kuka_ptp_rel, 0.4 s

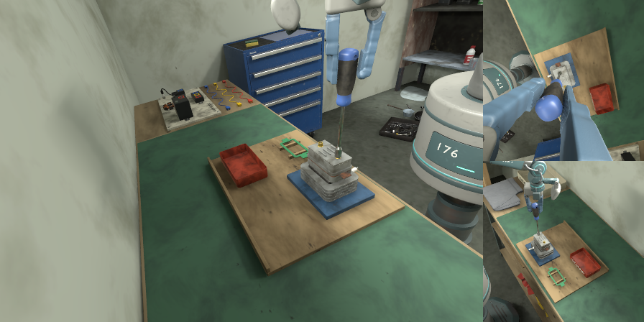R joints 11 15 103 0 62 121, 516 -94 1161, 0 0 -100, 75 -67 0, 33. Torso joints 243. Base. Camera 862 238 1317, -29 -77 -57, -87 46 -16

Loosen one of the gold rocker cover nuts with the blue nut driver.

PTP_REL {A1 -1.35, A2 -0.04, A3 -0.07, A4 -0.22, A5 0.19, A6 -39.78}
GRIP(16.9)
